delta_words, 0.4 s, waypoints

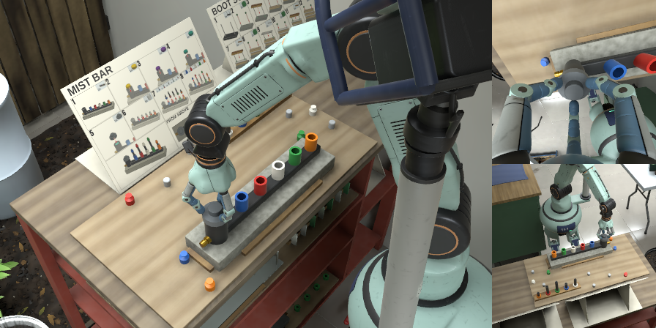R -67 926 742, 1 100 0, 99 -1 11, 42, tips 0 -29 146, 25 15 146, -26 15 146. Base. Camera 1082, 0 73 68, 100 0 0

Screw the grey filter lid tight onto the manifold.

R right 1 up 1 ccw 42 close 1t500501500i501501500m501499500 B500500500
